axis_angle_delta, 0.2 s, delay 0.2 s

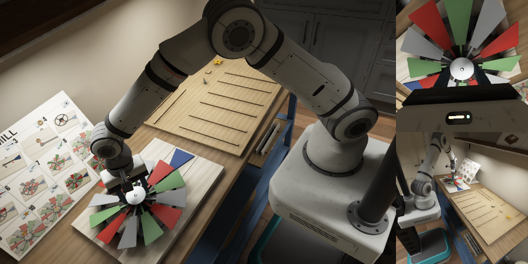R 457 431 83, 0 1 -100, 37 93 0, 56. Base. Camera -30 615 744, 51 -50 -70, -78 -61 -13

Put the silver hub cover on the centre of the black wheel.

position: -0.2 -0.1 -0.3; rotation: 0.57 0.80 0.15 0.1; gripper: 4.6
base: 0.0 0.0 0.0
